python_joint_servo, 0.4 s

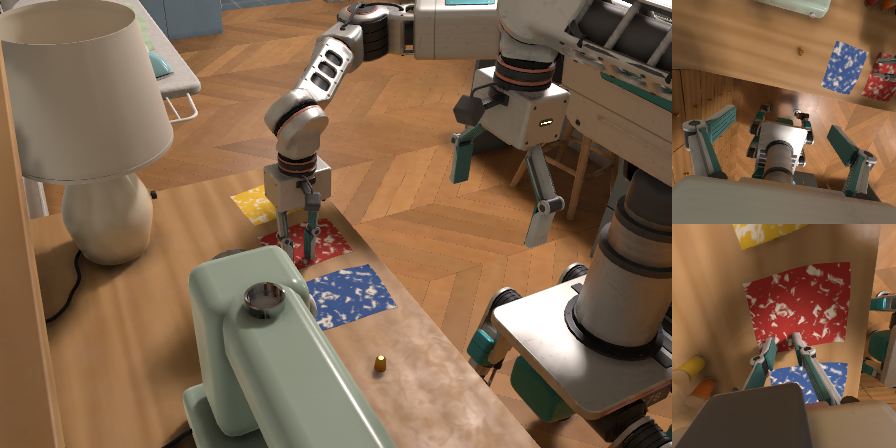R joints 93 35 -90 85 -127 103 -76, 640 -239 782, 0 0 -100, -100 -7 0, 30. L joints 126 21 -93 100 -102 113 -138, 496 68 1029, 0 0 -100, 0 -100 0, 144. Torso joints 201. Camera 979 562 1483, -37 -72 -59, -90 44 3
right.servo_j([1.631, 0.617, -1.579, 1.478, -2.218, 1.795, -1.335])
right.gripper.move(0.030)
left.servo_j([2.199, 0.372, -1.618, 1.751, -1.783, 1.968, -2.406])
left.gripper.move(0.144)
torso.move(0.201)

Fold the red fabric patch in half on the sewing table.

right.servo_j([1.688, 0.606, -1.588, 1.340, -2.182, 1.819, -1.459])
